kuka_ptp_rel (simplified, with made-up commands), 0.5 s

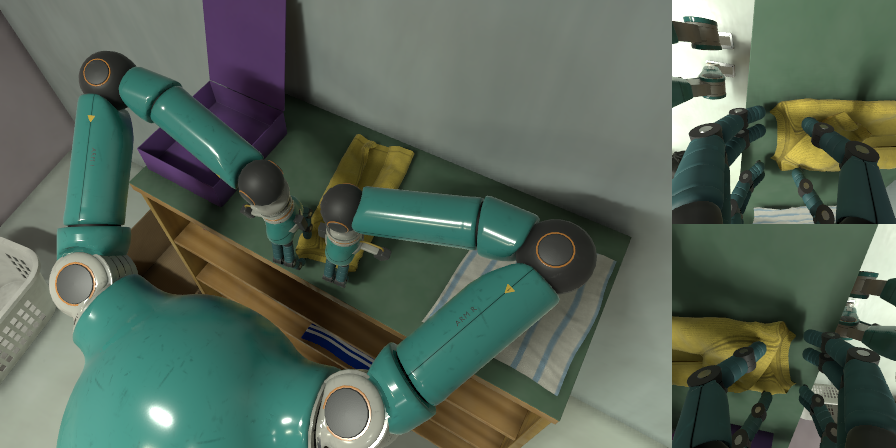R joints 143 66 -89 136 104 -72 -86, 367 -72 886, 13 11 -99, -99 -7 -14, 40, tips 0 -28 145, 12 29 147, -12 29 147. L joints 150 55 -94 132 -75 68 109, 363 21 886, 15 -9 -98, 99 8 14, 40, tips 0 29 146, 12 -28 147, -12 -28 147. Torso joints 324. Base. Camera -59 -319 1758, 47 29 -83, 44 -90 -6

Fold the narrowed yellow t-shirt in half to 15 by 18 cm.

R: PTP_REL {A1 0.05, A2 0.05, A3 0.71, A4 -2.46, A5 3.16, A6 -1.35, A7 -2.82}
R: GRIP(56.2)
R: SET_thumb({thumb_x 0.0, thumb_y -1.7, thumb_z 1.1})
R: SET_index({index_x 0.0, index_y -0.1, index_z -0.9})
R: SET_middle({middle_x 0.0, middle_y -1.0, middle_z -0.4})
L: PTP_REL {A1 -0.33, A2 0.98, A3 1.02, A4 -1.87, A5 3.09, A6 0.98, A7 -3.16}
L: GRIP(55.9)
L: SET_thumb({thumb_x 0.0, thumb_y 2.3, thumb_z 0.1})
